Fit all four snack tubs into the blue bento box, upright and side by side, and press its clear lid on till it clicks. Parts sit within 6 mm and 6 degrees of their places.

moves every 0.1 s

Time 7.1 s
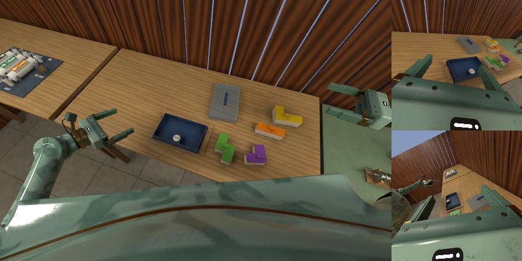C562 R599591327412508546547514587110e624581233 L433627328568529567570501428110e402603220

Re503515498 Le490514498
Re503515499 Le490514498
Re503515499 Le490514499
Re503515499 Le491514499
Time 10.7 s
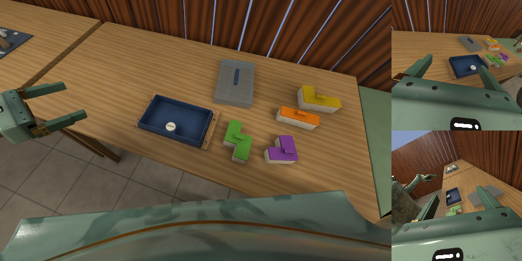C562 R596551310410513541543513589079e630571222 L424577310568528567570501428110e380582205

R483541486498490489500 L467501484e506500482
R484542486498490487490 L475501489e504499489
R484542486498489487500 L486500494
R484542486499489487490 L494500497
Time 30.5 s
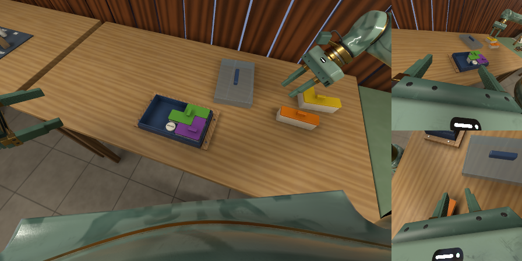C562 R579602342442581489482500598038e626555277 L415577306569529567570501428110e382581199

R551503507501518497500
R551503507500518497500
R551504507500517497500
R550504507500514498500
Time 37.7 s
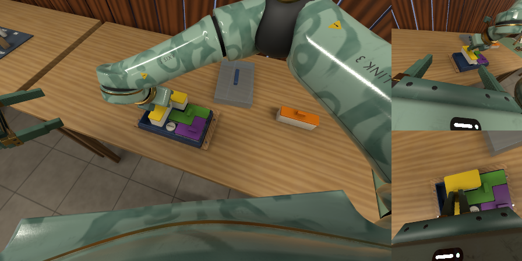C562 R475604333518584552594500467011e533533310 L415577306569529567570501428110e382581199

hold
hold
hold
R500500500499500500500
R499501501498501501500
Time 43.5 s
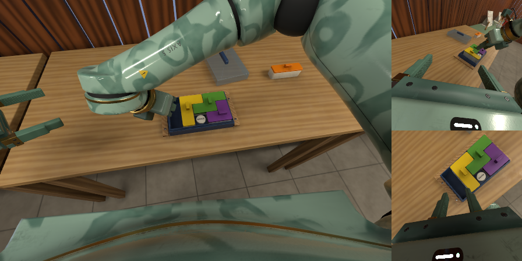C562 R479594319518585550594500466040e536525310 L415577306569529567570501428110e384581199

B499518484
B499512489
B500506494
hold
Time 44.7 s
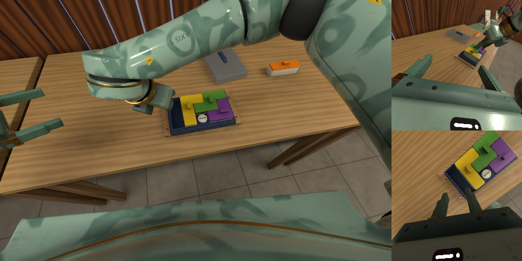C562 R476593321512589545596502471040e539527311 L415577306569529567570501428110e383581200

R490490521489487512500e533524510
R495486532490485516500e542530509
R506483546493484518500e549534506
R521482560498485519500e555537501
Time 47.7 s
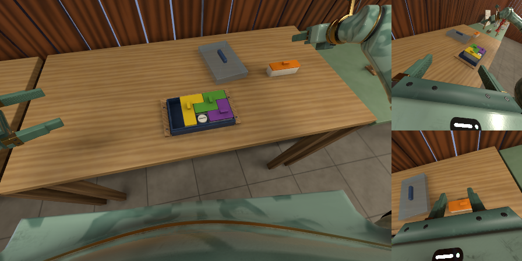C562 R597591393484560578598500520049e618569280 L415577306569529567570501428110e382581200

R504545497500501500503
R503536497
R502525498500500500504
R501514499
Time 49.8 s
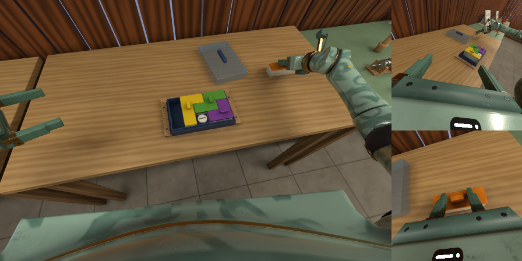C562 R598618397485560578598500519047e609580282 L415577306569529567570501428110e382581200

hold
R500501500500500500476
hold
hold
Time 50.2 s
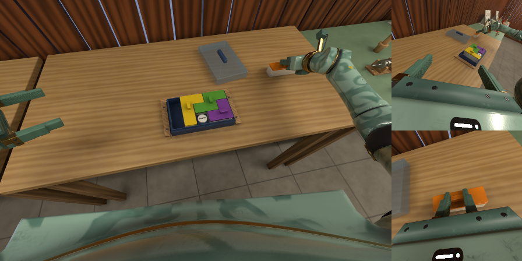C562 R598618397485560579598500519029e609580282 L415577306569529567570501428110e382581200

hold
R500500500500500500492
R500497500
R500492500
R500479500
R499467499500499500500
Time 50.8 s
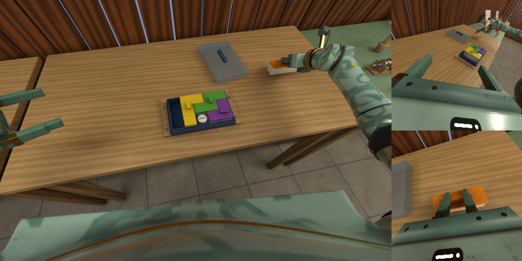C562 R598615397485560578598500519029e610578282 L415577306569529567570501428110e382581199

R494458496500495500500
R486457491500491500500
R474469485500487500500
R464484480500483500500
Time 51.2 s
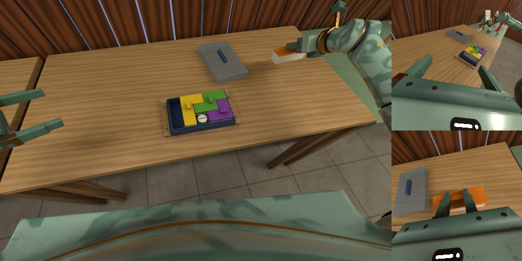C562 R592596394476560576595500531029e616572281 L415577306569529567570501428110e382581200

R461495477500481500500e504503493
R461500476500481500500e502505494
R460501477500481501500
R460501477500481501500
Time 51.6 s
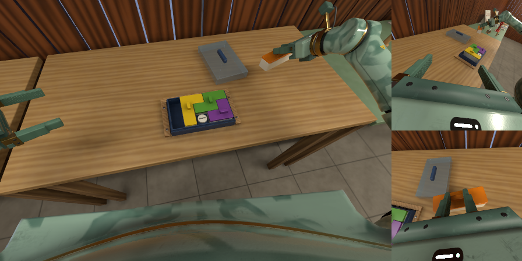C562 R575595384456560566583500556029e617573278 L415577306569529567570501428110e382581199

R460501476500480500500
R461501475500480500500
R461501475500481501500
R461501475500481501500
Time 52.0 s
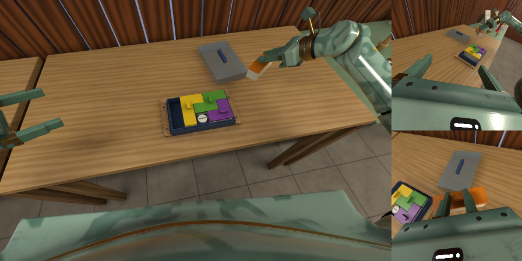C562 R558595373439560551564500577029e617573278 L415577306569529567570501428110e382581200

R461501476500481500500
R462501476500481500500
R463501475500481500500
R463500475500482500500
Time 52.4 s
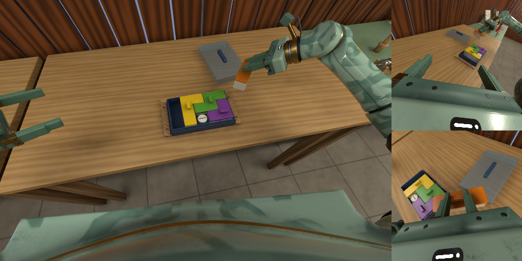C562 R541595362427560531539500592029e614574282 L415577306569529567570501428110e382581199

R463501475500482500500
R464501475500481501500
R465501475500481500500
R465500476500482500500
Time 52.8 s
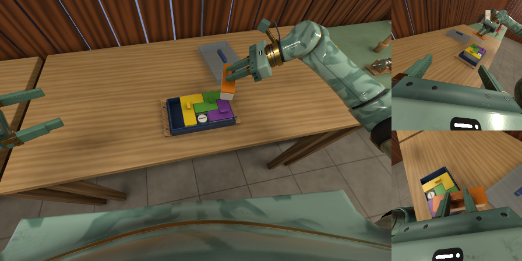C562 R524596351421560509511499599029e608575287 L415577306569529567570501428110e382581199

R464501475499482500500
R463501474499482500500
R462501474500485500500
R462503475500489500500e478509509
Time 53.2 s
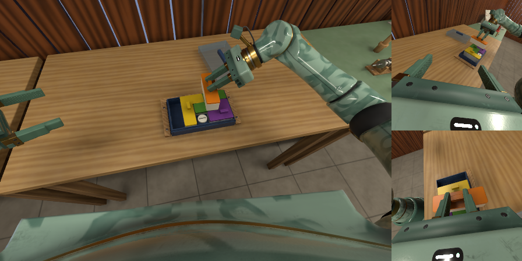C562 R510596341421561490487500599029e599575294 L415577306569529567570501428110e382581199

R470507480500494500500
R481509488
R492507495
R498504498500500501500
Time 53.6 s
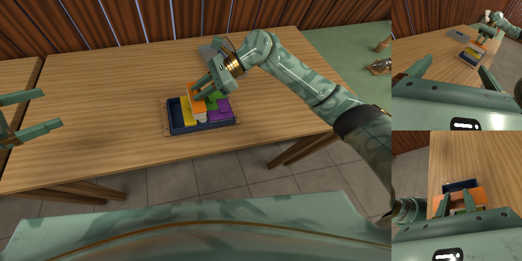C562 R498599334422561484480500598029e593579294 L415577306569529567570501428110e382581199

hold
hold
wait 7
R501501500
hold
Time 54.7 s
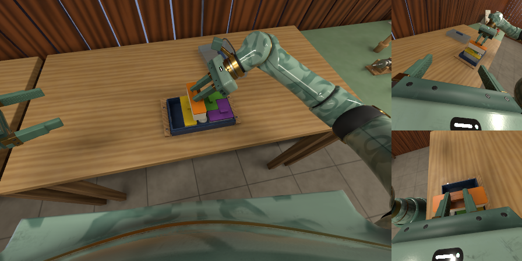C562 R499600334422560484480500598029e593579294 L415577306569529567570501428110e382581199

hold
R500500499
hold
R499500499
R494500499
R487500497
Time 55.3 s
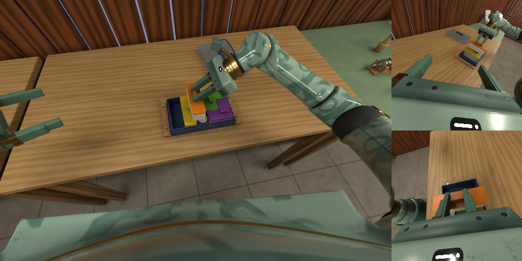C562 R498600334422560484480500598029e593579294 L415577306569529567570501428110e382581199

R480500496
R476500496
R476500496
R476501496
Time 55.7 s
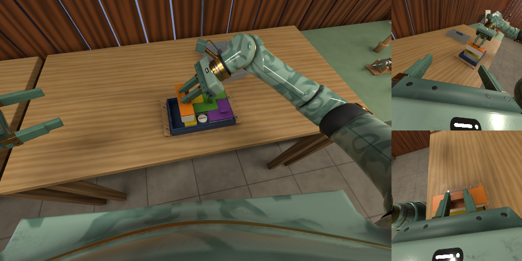C562 R488600332422560483479500598029e586580297 L415577306569529567570501428110e382581199

R480505496
R485509497500501500500
R492509498
R498506499
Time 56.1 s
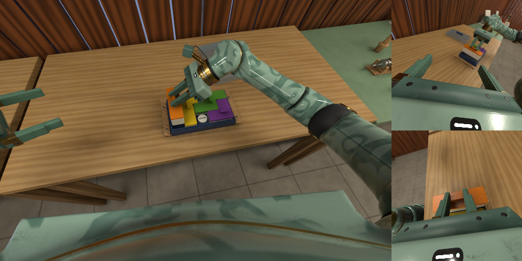C562 R481603331422560484480500598029e581582297 L415577306569529567570501428110e382581199

R500505499
R500507499
R500509500
R501512500
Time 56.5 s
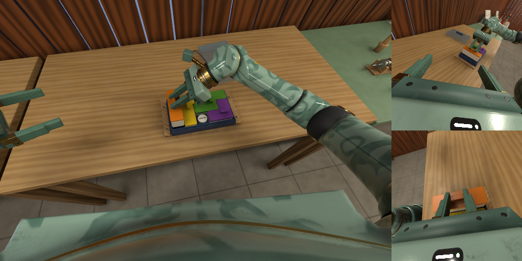C562 R480606331422560484480500598029e581583297 L415577306569529567570501428110e382581199

R501516500
R500518500
R500517499
R500515499
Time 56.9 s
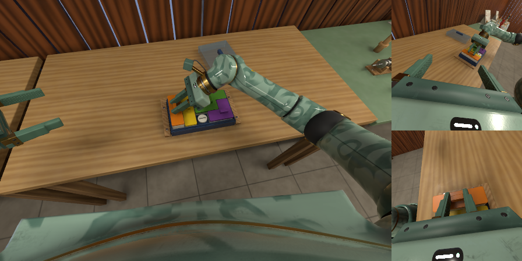C562 R480613331422560484480500598029e580586295 L415577306569529567570501428110e382581199

R500509500
R501504500
hold
hold
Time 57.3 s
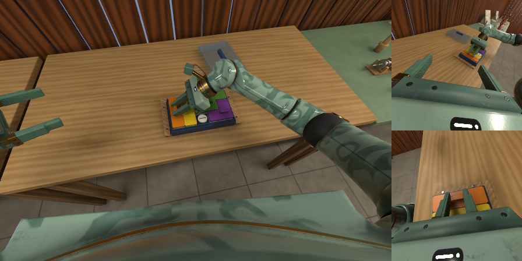C562 R481616331422560484480500598029e580587294 L415577306569529567570501428110e382581199

R500500500
hold
R500500500500500500511
hold
R500501499
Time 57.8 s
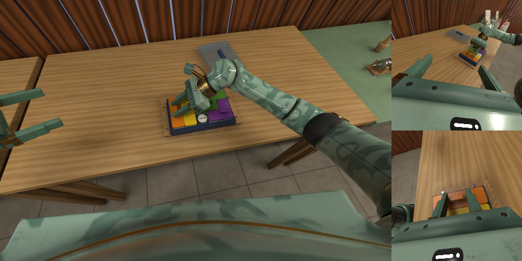C562 R481616331422560484480500598040e580587294 L415577306569529567570501428110e382581199

hold
R500500500
R501496500
R502490500
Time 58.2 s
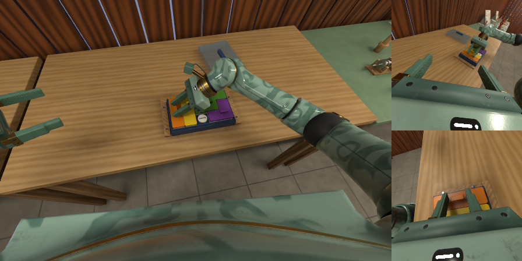C562 R481615331422560484480500598040e580586294 L415577306569529567570501428110e382581199

R504479501501501500500
R507470504501503500500e507492503
R513470514500508500500
R518475524500514500500
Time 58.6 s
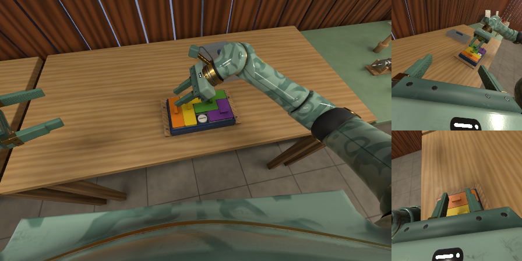C562 R485603336421561492490500599040e583583296 L415577306569529567570501428110e383581200

R520485529500517500500
R519494530500518501500
R519500531500518501500
R519503531500518500500
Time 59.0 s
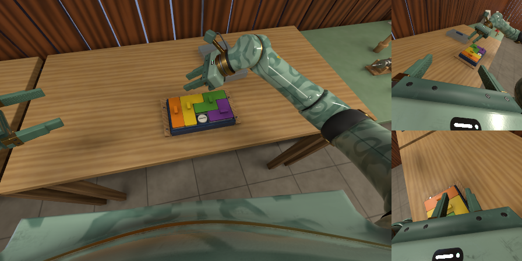C562 R494600349421560514517500599040e589583294 L415577306569529567570501428110e383581200

R519504531500518500500
R519504531500518500500
R520504531500519500500
R520505531500519500500
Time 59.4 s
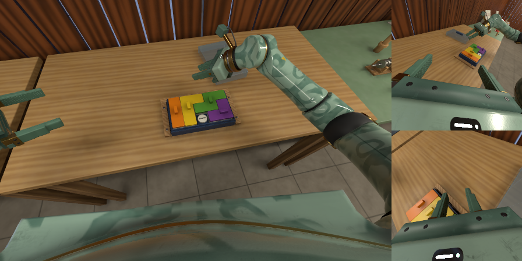C562 R502602363428560535544501590040e590583293 L415577306569529567570501428110e382581200

R520505531501518500500
R521505530501518499500
R521505530500519499500e493505499
R520504530500519500500
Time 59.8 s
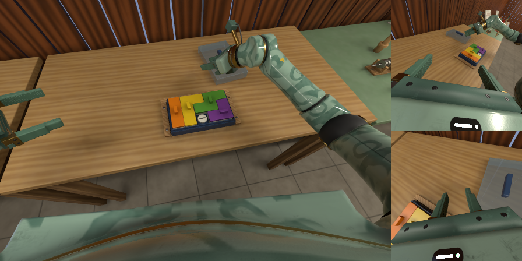C562 R512604377441561553567500574040e589585292 L415577306569529567570501428110e382581200

R520504530501518500500
R521504530501518500500
R522504529500519500500
R522504530500519500500
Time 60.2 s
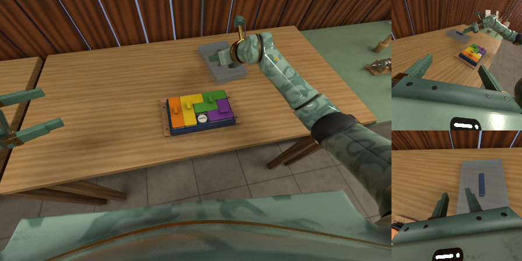C562 R521606391458560568585501552040e584586293 L415577306569529567570501428110e382581200

R522505531500517499500e491492511
R522505531500515499500e498482516
R520504526500511500500e498483513
R515502519501506500500e496489508
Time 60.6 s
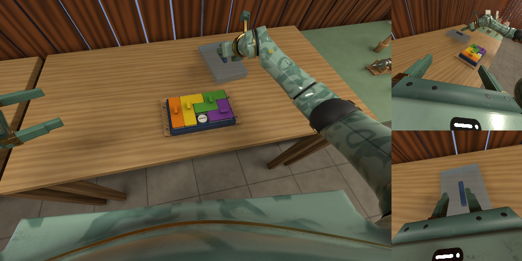C562 R530608403472560575594500535040e582580299 L415577306569529567570501428110e382581199

R508501511e497493505
R503501505e500495504
R501501501
R501500500
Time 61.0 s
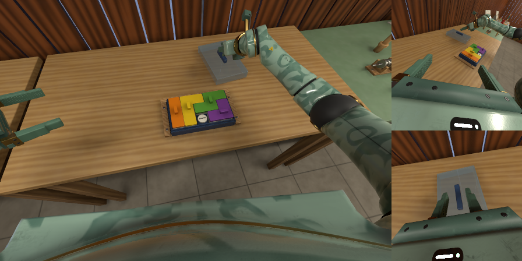C562 R532608405473560575594500534040e581578300 L415577306569529567570501428110e382581199

hold
hold
R498506503
R497512507
R496517509500501500500
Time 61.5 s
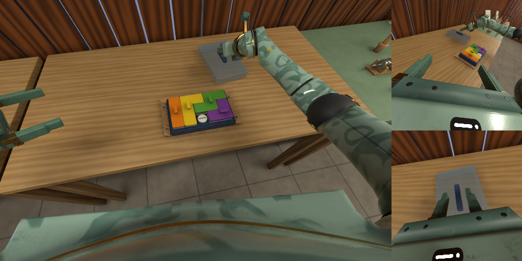C562 R531610406473560575594500534040e579578301 L415577306569529567570501428110e382581200

R496520508500501500496
R498518506
R499513503500500500497
R500508501
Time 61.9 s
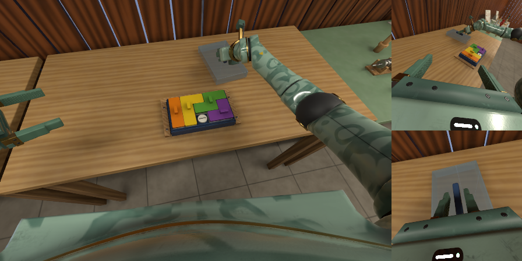C562 R530618410473560575594500533033e573578302 L415577306569529567570501428110e382581199

R500505500
hold
hold
hold
R500500500500500500475
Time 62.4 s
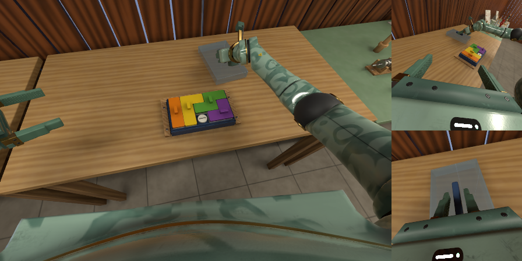C562 R530619410473560575594500533033e572578302 L415577306569529567570501428110e382581199

hold
hold
hold
R500498499
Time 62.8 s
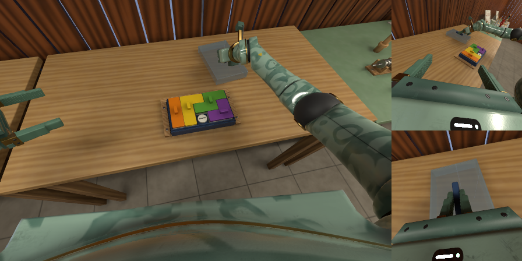C562 R530619410473560575594500533015e572578302 L415577306569529567570501428110e382581199

R500495499
R500486500
R500474500e511489504
R500464498500497500500e518483506
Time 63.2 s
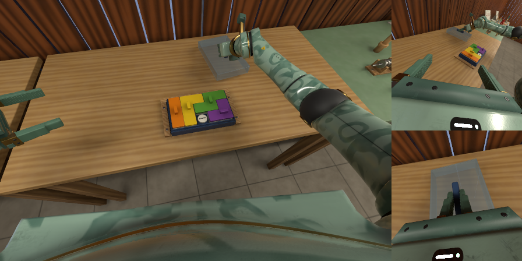C562 R530610410473560575594500534015e575576303 L415577306569529567570501428110e382581199

R498458495500492500500
R495462489500487500500
R491472480500484500500
R488484473500482500500
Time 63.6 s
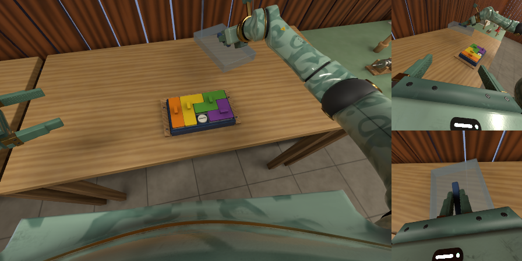C562 R527596404459560568586500552015e584570304 L415577306569529567570501428110e382581199

R487492469500482500500
R487498468500482500500
R486500467500482500500
R486501466500482501500
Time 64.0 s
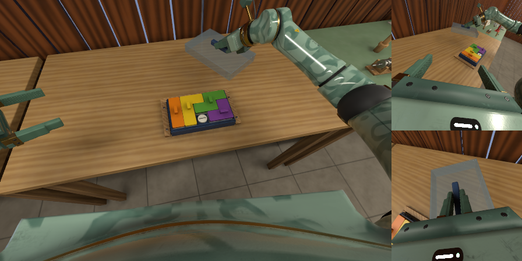C562 R521595389442560555569499573015e592570300 L415577306569529567570501428110e382581199

R487501466500481501500
R487501466499481500500
R487501466500482500500
R488501466500482500500
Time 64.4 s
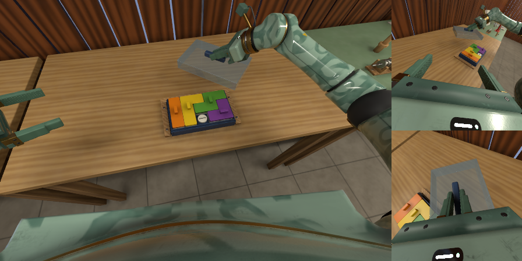C562 R515595375430560537546499589015e597571298 L415577306569529567570501428110e382581199

R488501466500482500500
R488501466500482501500
R488501465499482501500
R489501466499482500500
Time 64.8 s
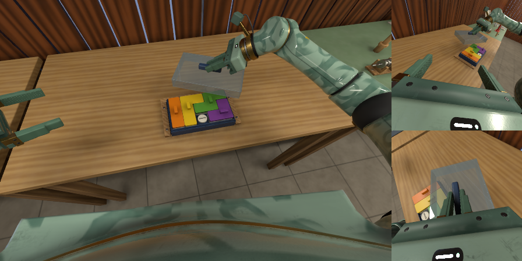C562 R510596360422560516521500598015e599571296 L415577306569529567570501428110e382581199

R489501466500482500500
R489501466500482500500
R489502465500482500500
R489505465500483500500
